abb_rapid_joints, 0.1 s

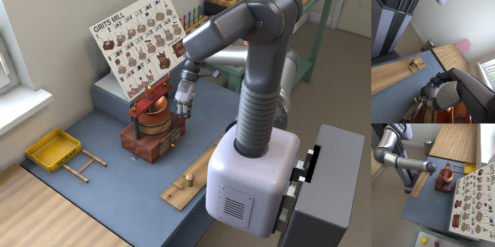R joints 127 93 43 96 -56 -79 -92, 362 -353 942, -1 -1 -100, 1 100 -1, 22, tips 13 20 104, 20 55 106, 5 55 105, -8 36 47. Torso joints 815. Base. Camera -55 506 1795, 32 -65 -69, -90 -44 -1
MoveAbsJ [126.6,92.6,42.6,96.0,-55.5,-79.3,-92.4], vmax, fine, tool0;
g_MoveTo 22.1;
Set_thumb [13.0,20.5,104.2];
Set_index [20.2,55.2,105.6];
Set_middle [4.6,55.1,105.2];
Set_ring [-8.2,36.1,46.9];
Set_torso [815.3];
Set_base [0.0,0.0,0.0];

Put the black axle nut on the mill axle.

MoveAbsJ [131.2,90.5,47.7,96.0,-57.0,-71.9,-64.8], vmax, fine, tool0;
g_MoveTo 7.1;
Set_thumb [13.8,34.9,100.7];
Set_index [19.0,47.4,103.5];
Set_middle [4.5,49.2,103.0];
Set_ring [-8.2,36.1,46.8];
